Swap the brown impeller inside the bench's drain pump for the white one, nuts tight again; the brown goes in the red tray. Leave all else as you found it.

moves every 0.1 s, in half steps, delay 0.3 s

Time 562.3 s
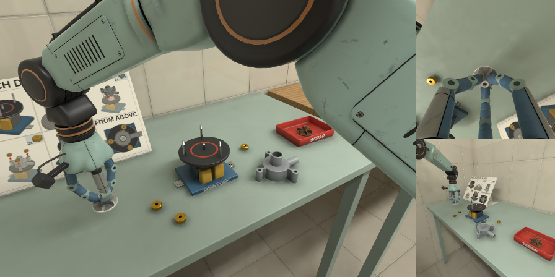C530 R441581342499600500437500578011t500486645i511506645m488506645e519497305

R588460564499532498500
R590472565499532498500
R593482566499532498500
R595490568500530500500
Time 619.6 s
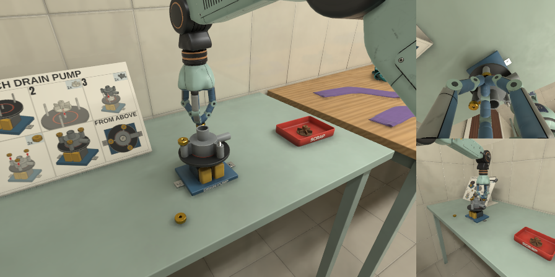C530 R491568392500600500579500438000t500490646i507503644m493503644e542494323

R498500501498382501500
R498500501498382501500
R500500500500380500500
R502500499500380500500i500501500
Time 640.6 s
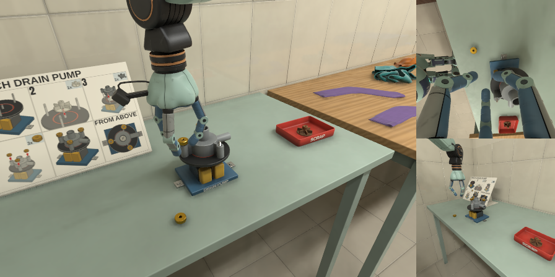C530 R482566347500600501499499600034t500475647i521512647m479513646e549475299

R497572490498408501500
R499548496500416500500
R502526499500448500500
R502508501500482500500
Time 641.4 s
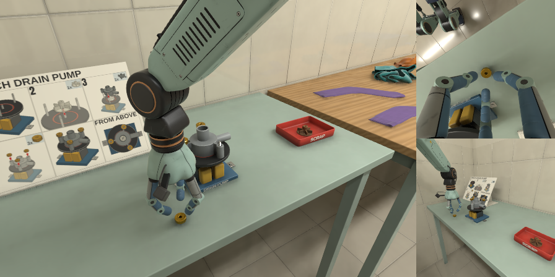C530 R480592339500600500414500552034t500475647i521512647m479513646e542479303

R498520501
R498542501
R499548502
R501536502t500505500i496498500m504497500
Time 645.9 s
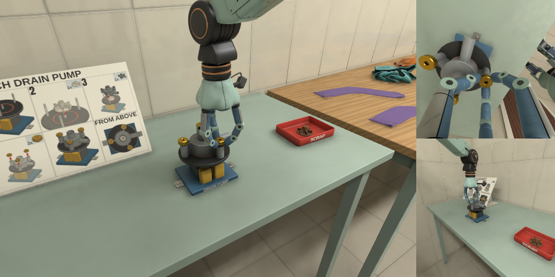C530 R503571370500600500528500404019t500482646i517509646m487508646e555477307

R501502502502592499500
R500502500502586499500t500510496i486495494m509493495
R498502501500554500500
hold
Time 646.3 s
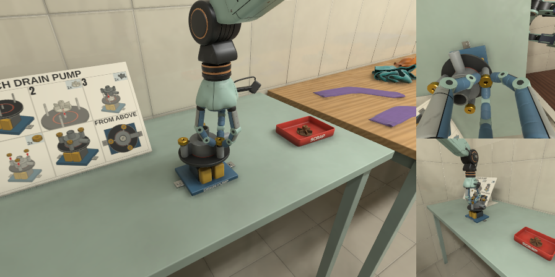C530 R503571370500600500462500407019t500481646i517508646m487508646e555477307

hold
hold
R500502500t500505498i493497497m505496498
Rt500501500i499500500m501500500
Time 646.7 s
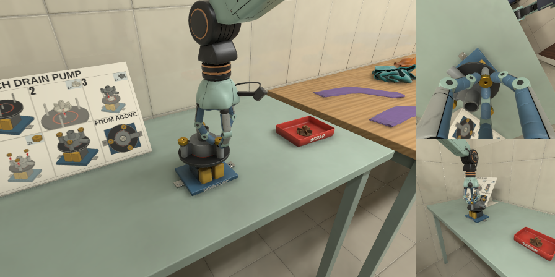C530 R503571370500600500434500425020t500481647i517509646m486508646e555477307

Rt500498500i502501500m498501500
Rt500496500i503502500m497502500
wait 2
Rm497501500
Rm497501500
R500494500i500501500
R500484500
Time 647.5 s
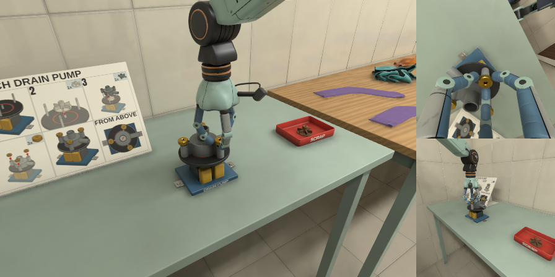C530 R503571370500600500435500424028t500477647i520511646m482510646e555477307

R502478499
R502478499
R502482499500482500500
R500492500500450500500
R500498500500428500500t500511500i491495500m509495500
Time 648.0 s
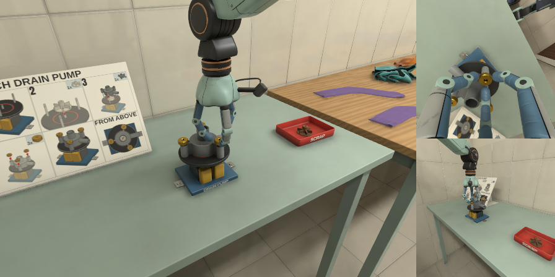C530 R503568370500600500435500424029t500477647i520511646m481511646e555476306

R500500500500420500500t500503499i497498499m503498499
R500500500498420501500t500504500i497498500m503498500
R500500500498422501500t500505500i496498500m504498500
R501500502500422500500t500504501i497498501m503498501
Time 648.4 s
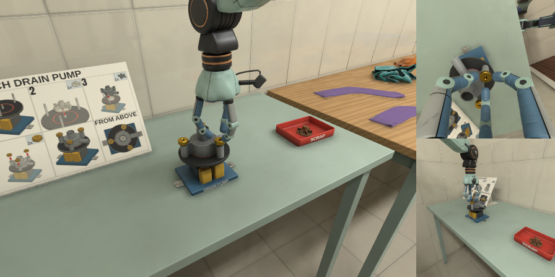C530 R503566370500600500469500405022t500482647i517510647m484509647e556476306

R500500500500420500500t500505500i496498500m504498500
R500500500500438500500t500503499i497498499m503498499
R500500500500470500500t500506497i493496496m507496496
Rt500502499i497499499m502499499
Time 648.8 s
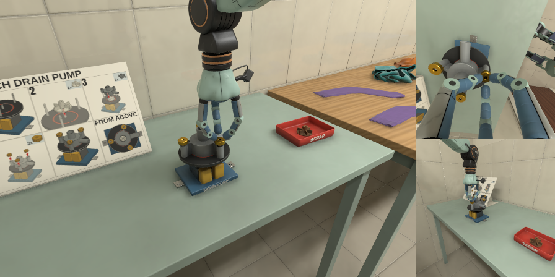C530 R503566370500600500521500402014t500486647i514508647m487508647e556476306

Rt500504499i495497498m505497498
Rt500505498i493496497m507496497
R500506500t500497501i502501502m498501502
R500518500
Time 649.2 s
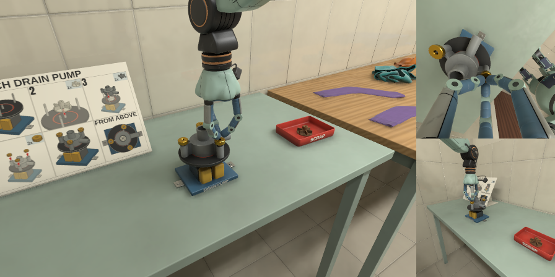C530 R503566370500600500548500412003t500491645i508505645m492505645e556476306

R500520500500526500500
R500512500500574500500t500499501
R500512500500606500500i503502502m497502502
R500512500500620500500i503503502
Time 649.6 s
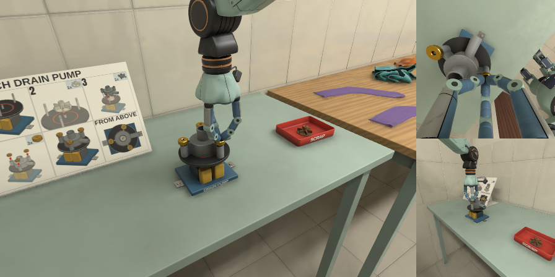C530 R503568370500600500541500409004t500488646i508504645m492505645e555476306

R500512500499620498500m496502502
R500512500499620498500i504504502
R500512500499620498500m495503503
R499512498500622500500i504505503
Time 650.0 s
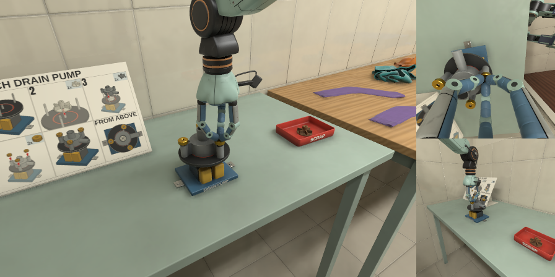C530 R503568370499600500459500409004t500488647i508504645m492505645e555476306

R499512498500622500500i505505503m494503503
R499512498499620498500m493503503
R499512498499618498500t500499500i505505504m493503504
R498512499500620500500i506506504
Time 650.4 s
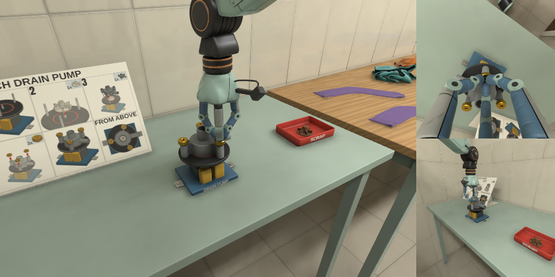C530 R503568370499600501403499476004t500488647i509504645m492505645e556476306

R498512499500620500500m492504504
R498512501500618500500i507507504m492504504
R498512501500622500500
R500512500498620501500i508507505m491505505
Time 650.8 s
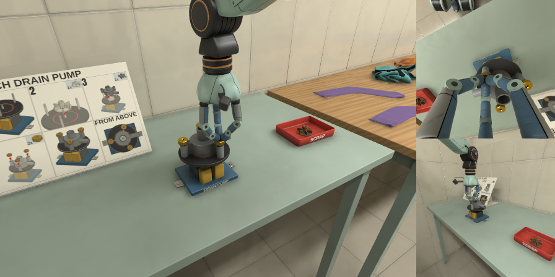C530 R503568370500600501420499560005t500488646i508504645m492505645e555476306

R500512500498618501500i508508505
R498512501500620500500i509508505m491505505
R498514501499620498500m490504505
R501514502499622498500i510507505m490504505
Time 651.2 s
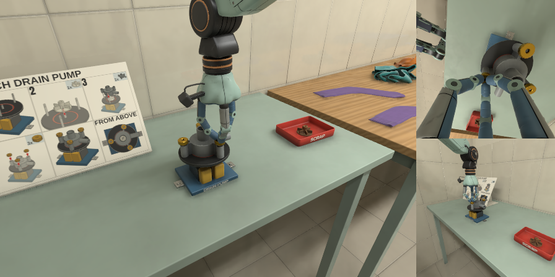C530 R503568370499600500497500600005t500488647i508505646m491506646e555476306

R501514502500620500500i510507505
R500514500500622500500i511507505m489504505
R502514499500620500500
R502514499499620498500i511507505
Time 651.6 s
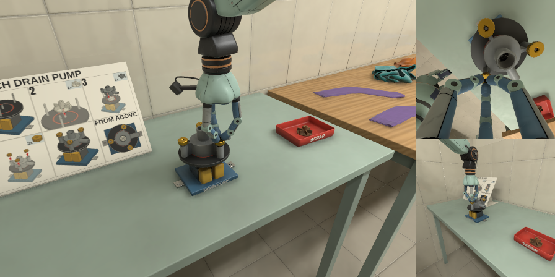C530 R503568370500600500576500565006t500488647i508506646m491506646e555476306

R502514499499622498500m488504505
R500514500500618500500i512507505
R502510499500594500500
R501500498499546498500m487504505
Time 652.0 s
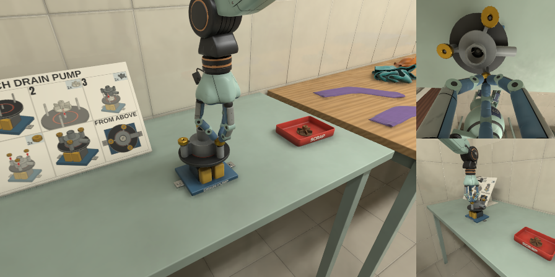C530 R503568370500600500598500481006t500488647i509506646m491506646e555476307

R499496498499486498500
R499496498498428501500i498498499m491503503
R500498500498394501500i492495496m505498497
R500500500500382500500i491494496m509497496
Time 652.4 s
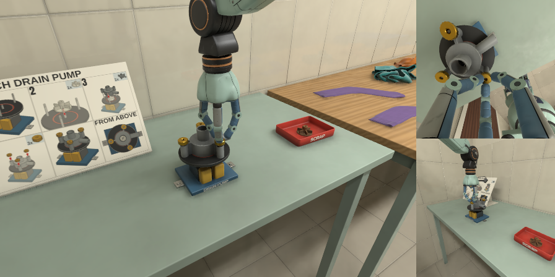C530 R503567370500600500583500444019t500488647i518511650m484508650e555476306

R500500500500382500500m509497496
R500498500498380501500
R500500500498382501500
R500502500498382501500
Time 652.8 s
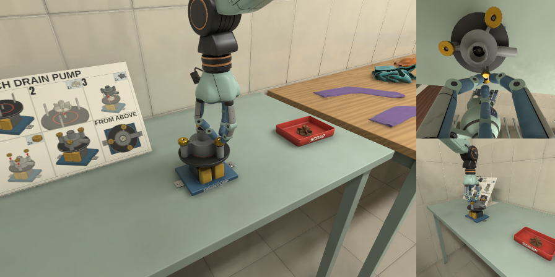C530 R503567370500600500598500519012t500487647i512507647m486507648e555476306

R500500500498382501500
R500500500498382501500
R500500500500382500500
R500500500500382500500
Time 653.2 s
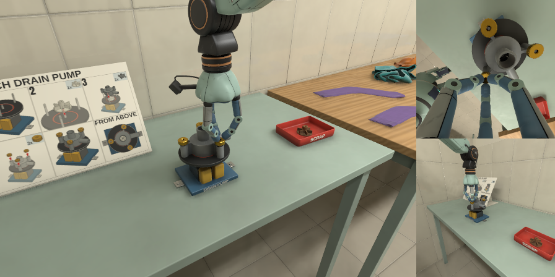C530 R503567370500600500536500593009t500488647i511506647m489506646e555476306

R500500500498382501500
R500500500498380501500
R500500500498382501500
R500500500500380500500
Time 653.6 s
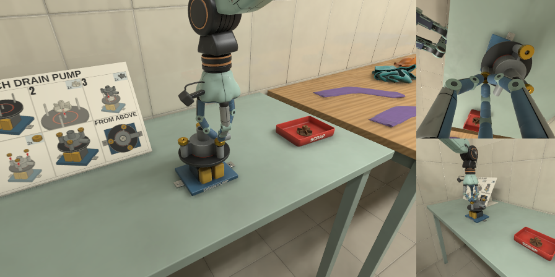C530 R503567370500600500449500586009t500488647i511506647m489506646e555476306

R500500500500382500500
R500500500498382501500
R500500500498382501500
R500500500500380500500
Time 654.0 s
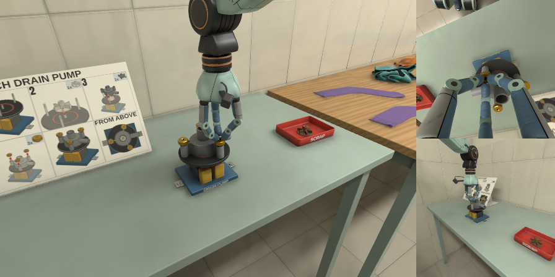C530 R503567370500600500401500514009t500488647i511506647m489506646e556476306

R500500500500382500500
R500500500500382500500
R500500500500382500500
R500500500500382500500
